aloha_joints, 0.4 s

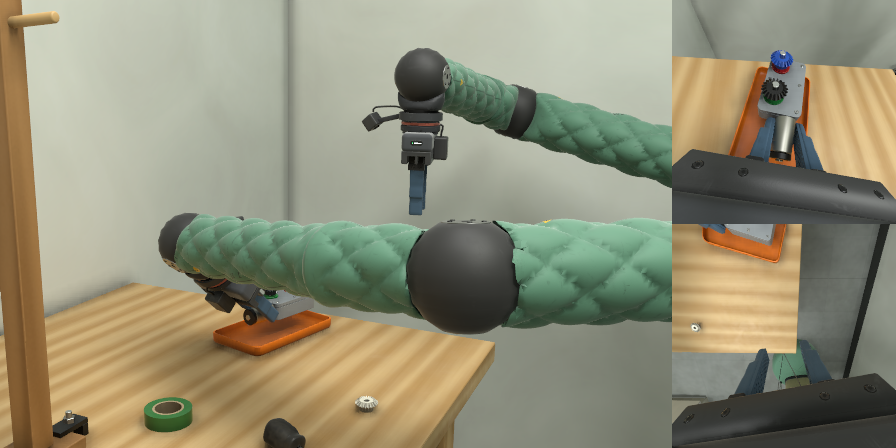R joints 102 29 -83 107 -76 98 -105, 690 7 230, 0 2 -100, 7 -100 -2, 44. L joints 93 32 -100 67 142 -78 92, 924 106 54, -30 -65 -69, -91 42 1, 26. Torso joints 500. Camera 493 1253 478, 25 -94 -22, -96 -26 1
[1.618, 0.554, -1.741, 1.176, 2.471, -1.354, 1.612, 0.24, 1.785, 0.509, -1.449, 1.861, -1.331, 1.710, -1.826, 0.40, 0.500]

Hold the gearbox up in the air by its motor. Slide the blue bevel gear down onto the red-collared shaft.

[1.606, 0.553, -1.755, 1.170, 2.479, -1.329, 1.589, 0.00, 1.791, 0.509, -1.449, 1.858, -1.325, 1.711, -1.827, 0.40, 0.495]
